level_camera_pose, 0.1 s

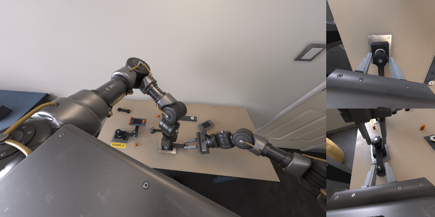R 139 641 233, -81 58 9, 10 -1 99, 25. L 29 638 244, 0 100 0, 38 0 93, 48. Head 25 52. Camera 705, 0 78 62, 100 0 0
R535660308419558509510499599025 L507660311500600500538500593048 E500500

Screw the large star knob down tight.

R535660308419558509510499599008 L507659311500600500538500592028
